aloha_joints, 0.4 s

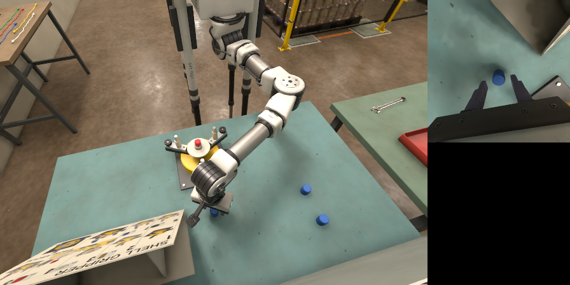R joints -19 90 91 80 90 89 154, 800 -207 47, 0 1 -100, -57 -83 -1, 51. Torso joints 642. Base. Camera 998 -224 679, -58 10 -81, 24 97 -5
[-0.340, 1.564, 1.593, 1.391, 1.576, 1.556, 2.691, 0.46, 0.642, 0.000, 0.000, 0.000]

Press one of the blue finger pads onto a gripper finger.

[-0.341, 1.533, 1.621, 1.395, 1.608, 1.517, 2.686, 0.46, 0.642, 0.000, 0.000, 0.000]
